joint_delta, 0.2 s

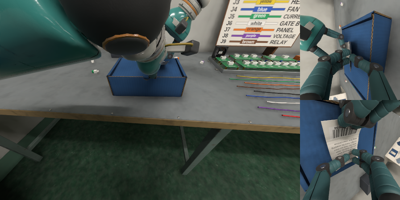R joints 89 43 -81 73 118 -53 -53, 564 -13 897, 1 59 -81, 2 81 59, 4, tips 0 -9 144, 12 12 146, -12 12 147. L joints 61 28 -66 120 -2 -91 77, 485 -18 912, 84 -17 -51, -50 9 -86, 0, tips 0 6 143, 12 -6 145, -12 -5 144. Torso joints 468. Base. Head 0 42. Camera 191 0 1024, 74 0 -67, 0 -100 0

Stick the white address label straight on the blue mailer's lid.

R499498499497500500499510t500490504i500500500m500501500 L504500504500505498497500t500498499i500502499m500502499 B500500500 E500500
